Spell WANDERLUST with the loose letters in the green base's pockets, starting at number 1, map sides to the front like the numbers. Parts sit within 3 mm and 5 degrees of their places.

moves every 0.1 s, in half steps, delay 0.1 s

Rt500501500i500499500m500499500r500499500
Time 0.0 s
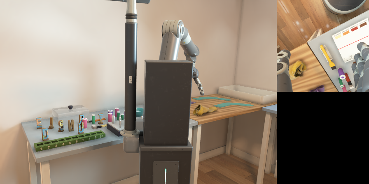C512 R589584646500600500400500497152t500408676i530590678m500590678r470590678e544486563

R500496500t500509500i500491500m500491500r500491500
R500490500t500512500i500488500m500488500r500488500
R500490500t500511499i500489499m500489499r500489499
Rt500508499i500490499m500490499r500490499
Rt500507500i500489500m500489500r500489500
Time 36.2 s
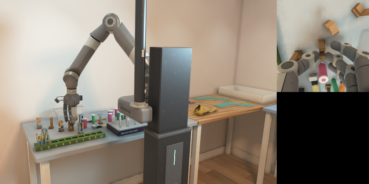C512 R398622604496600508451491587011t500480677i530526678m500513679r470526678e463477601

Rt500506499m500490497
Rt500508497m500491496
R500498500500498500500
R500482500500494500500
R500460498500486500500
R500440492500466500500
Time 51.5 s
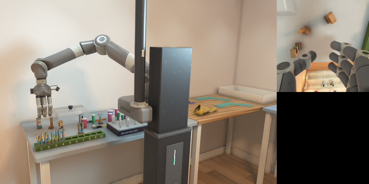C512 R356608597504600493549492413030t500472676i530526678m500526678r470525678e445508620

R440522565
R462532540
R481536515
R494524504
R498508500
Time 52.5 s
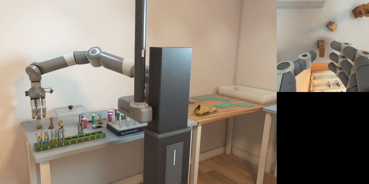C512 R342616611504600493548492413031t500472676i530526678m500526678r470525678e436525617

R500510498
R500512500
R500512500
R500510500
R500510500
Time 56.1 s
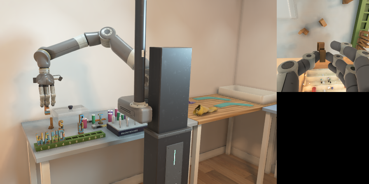C512 R367592590503600493551493414008t500482676i530526678m500514679r470525678e454495619

R599500418
R597500422498498498500
R599504420
R593526423498498498500
R580552433
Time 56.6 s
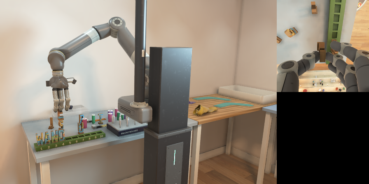C512 R394593567503600493552492415008t500482676i530526678m500514679r470525678e467480617

R557572451
R534580472498498500500
R517572487
R506552494
R502528498
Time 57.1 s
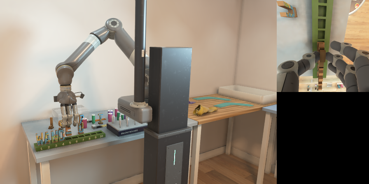C512 R405612558504600492553491415008t500482676i530526678m500514679r470525678e463482614

hold
hold
hold
hold
R498500500498500500500
R498502502496498498500
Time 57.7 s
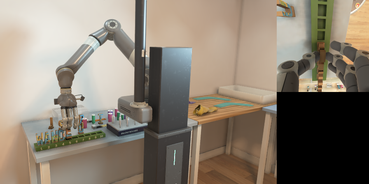C512 R405614558504600492553491415008t500482676i530526678m500514679r470525678e461484614

R498506502496498498500
R498510500
R498510498
R498510498
R500510500
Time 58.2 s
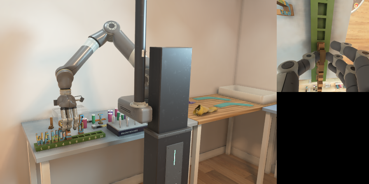C512 R405616558505599490553488416008t500482676i530526678m500514679r470525678e460486616

R502510502
R502508502
hold
R500500498
hold
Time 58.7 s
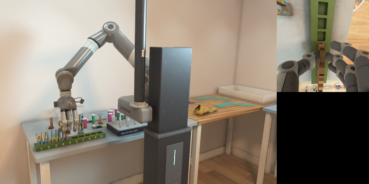C512 R405618558505599490553489416008t500482676i530526678m500514679r470525678e458487616

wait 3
R500500500
hold
hold
Rt500501500m500499499
Rt500501500m500499500
Rt500499500i500501500m500501500r500501500
Rt500497500i500503500m500501500r500503500
Ri500501500r500501500
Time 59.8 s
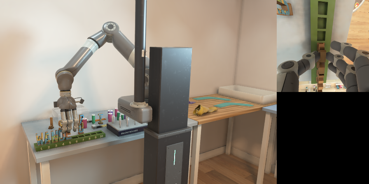C512 R405618558505599490553489416012t500481676i530526678m500516679r470526678e458487616

Ri500498500r500498500
Ri500495500r500495500
Rt500497500i500495500m500507499r500495500
hold
R500500500m500505499
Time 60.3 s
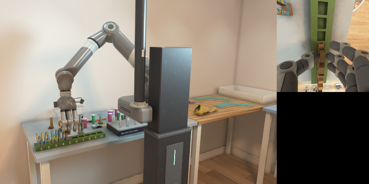C512 R405619558505599490553489416018t500478676i530523678m500519679r470523678e458487616

R500492502
R500472506t500499500e515490509
R501456522500498500500
R501456556500496500500
R499466588500492500500
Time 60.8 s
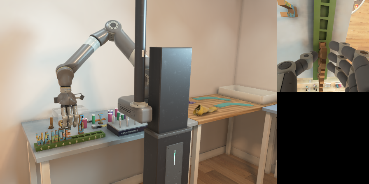C512 R405612561505599490554489417023t500476676i530522678m500522678r470522678e462485617

R495484610502490500500
R497496618502488500500
R497500620502486500500
R499500622502486500500
R499502620502488500500
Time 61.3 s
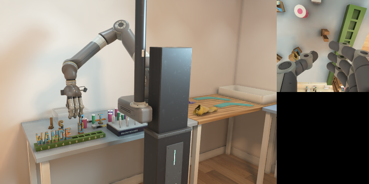C512 R404609592506599491563490423023t500476676i530522678m500522678r470522678e474484629

R497502620502488500500
R497500618502488500500
R497504610504490500500
R498516592504492500500e510524531
R498528566502494500500
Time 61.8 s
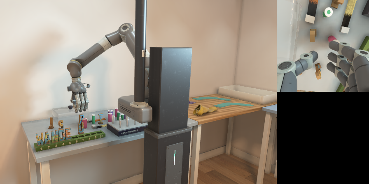C512 R404609624506600493571491430023t500476676i530522678m500522678r470522678e482487639

R500536536
R499532514
hold
R500504500
hold
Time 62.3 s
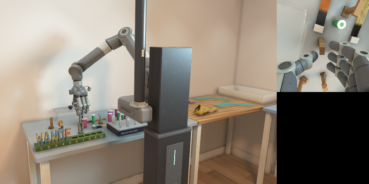C512 R404616631506600494573491432023t500476676i530522678m500522678r470522678e482493644

hold
R500500498
hold
R500498498
hold
R500500498
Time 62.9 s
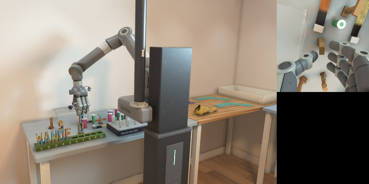C512 R404616631506600494573491432023t500476676i530522678m500522678r470522678e482493644

hold
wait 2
R500504500
R500508500
R500510500
R500512500
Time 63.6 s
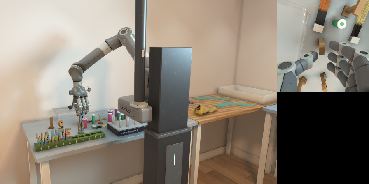C512 R404617631506600494573491432023t500476676i530522678m500522678r470522678e481493644

R500512500
R500510500
R500510500
R500510500
R500512500
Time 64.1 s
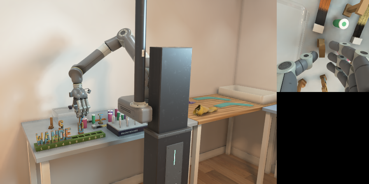C512 R404621631506600494573491432023t500476676i530522678m500522678r470522678e480495644

R500512500
hold
R502502500
hold
hold
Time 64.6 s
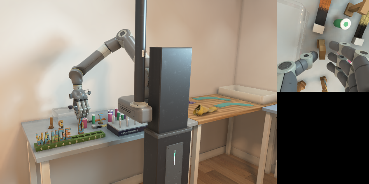C512 R404623630506600494573491432023t500476676i530522678m500522678r470522678e479496645

hold
hold
hold
R500498502
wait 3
Rt500505500m500493501
hold
Rm500493500
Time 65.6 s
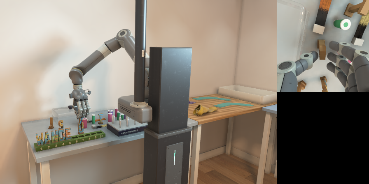C512 R404622631506600494573491432019t500478676i530522678m500520679r470522678e479496645

Rm500495499
Rm500496499
Rt500502499m500494498
Rt500503499m500492498
Rt500505499m500490497
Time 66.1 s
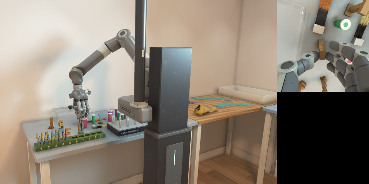C512 R404622631506600494573491432011t500480676i530522678m500514678r470522678e479496645

Rm500490497
Rt500507499m500490497
Rt500508498
hold
R500496500
R500476500
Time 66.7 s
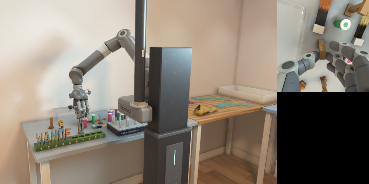C512 R404622631506600494573491432009t500481677i530522678m500514679r470522678e479496645

R500450494
R504422474500504500500
R505408448500508500500
R509418416500510500500
R514440393500512500500
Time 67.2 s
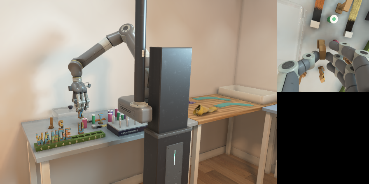C512 R405607625506600494570492429009t500481677i530522678m500514679r470522678e484486639

R515464379500514500500e501466456
R516482371498514500500
R516496371498514500500
R514506373498514500500
R514520375498512500500
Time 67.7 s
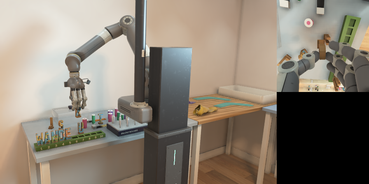C512 R408598592504600494561493421009t500481677i530522678m500514679r470522678e484476625

R515534381498510500500
R514550405498510502500
R508562430500508502500
R504558460
R501546484
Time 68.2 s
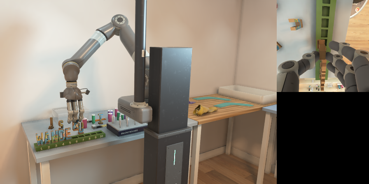C512 R411609563503600494552493415009t500481677i530522678m500514679r470522678e470478615

R502524498
R502506500
R500500500
hold
hold
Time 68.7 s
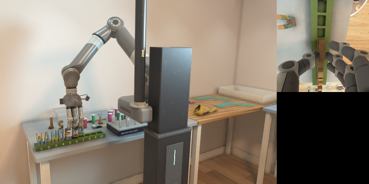C512 R411615561503600493552493415009t500481677i530522678m500514679r470522678e465481614

hold
R500500500498500498500
R498500502496500496500
R496504504496498498500
R496508500
R498510498
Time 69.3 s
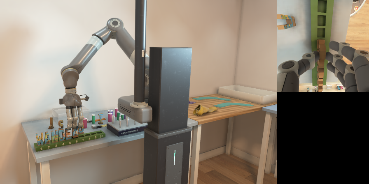C512 R411615562505599491553490416009t500481677i530522678m500514679r470522678e465482616

R500510498
R500510500
R502510502
R502508502
R500504500
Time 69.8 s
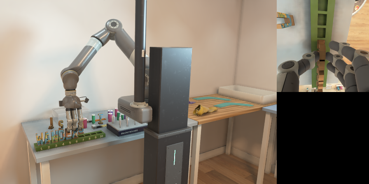C512 R411618561505599491553490416009t500481677i530522678m500514679r470522678e463484616

hold
hold
hold
R502500500t500500499m500499500
Rt500501500m500499500
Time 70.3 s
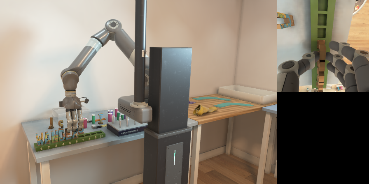C512 R411619561505599491553490416009t500481677i530522678m500514679r470522678e463484616

Rt500499500i500502500m500501500r500502500
Rt500498500i500503500m500502499r500503500
Rt500496500i500505500m500504499r500505500
Rt500491499i500507500m500511499r500507500
Ri500504500r500504500
Rt500495499i500501500r500501500
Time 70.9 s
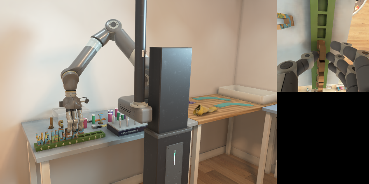C512 R411619561505599491553490416019t500477677i530527678m500519679r470526678e463484616

Ri500497500r500497500
Rm500500499
hold
hold
hold
hold
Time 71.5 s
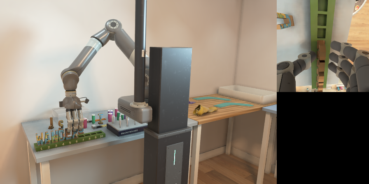C512 R411619561505599491553490416030t500472676i530526678m500525678r470525678e463484616

R498488502500504498500
R496466504500510498500
R483454519500524500500
R464456540500544500500
R449468555500562500500
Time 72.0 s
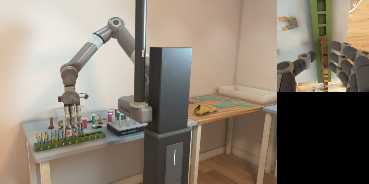C512 R408611564504599491541490409030t500472676i530526678m500525678r470525678e466481616

R442486561500572500500
R442498561500574500500
R444502559502576500500
R446500557502578500500
R449498555500578500500
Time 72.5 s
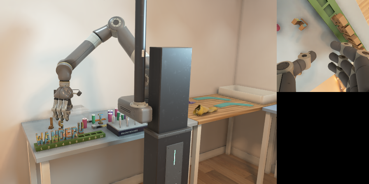C512 R393609581497600491472490404030t500472676i530526678m500525678r470525678e468480616

R448500557500578500500e486508495
R448500557502576500500e482510493
R447500555502576500500
R447498555502578500500
R444500559502576500500
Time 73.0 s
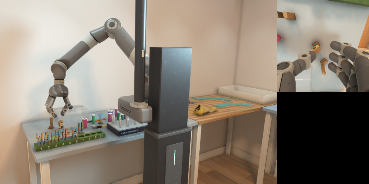C512 R378609597493600495414491449030t500472676i530526678m500525678r470525678e463482614

R440500561502574502500
R442506559500568502500
R449516553500556500500
R462528540502540500500
R479536521502520502500
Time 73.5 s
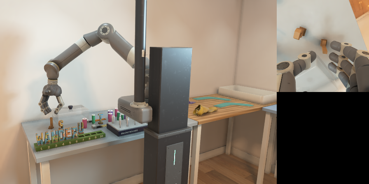C512 R363611613492600500401492509030t500472676i530526678m500525678r470525678e454490612

R494530508500508502500
R500514502
hold
hold
hold
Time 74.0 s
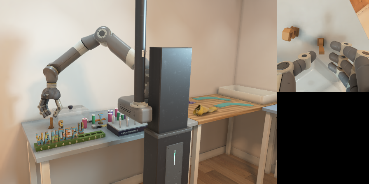C512 R361616614491600501402491516030t500472676i530526678m500525678r470525678e450494612

R500502500
R500508500502498500500
R502510500
R502510500
R500510500
